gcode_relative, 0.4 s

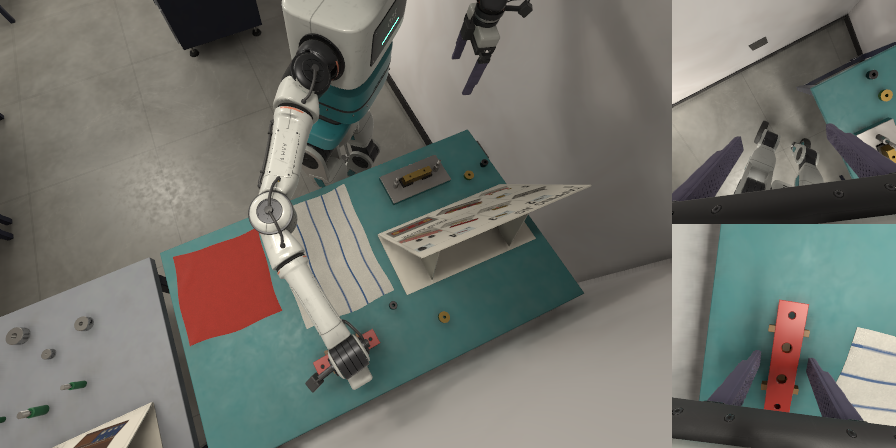R 386 -699 871, 0 0 -100, -82 57 0, 71. L 339 150 1018, 0 0 -100, 54 -84 0, 128. Base. Camera 370 -685 1758, -18 30 -94, 89 46 -2

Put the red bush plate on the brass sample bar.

T1 G91 G1 X0.4 Y0.1 Z0.5 A-0.3 B-0.1 C0.0 S29.6
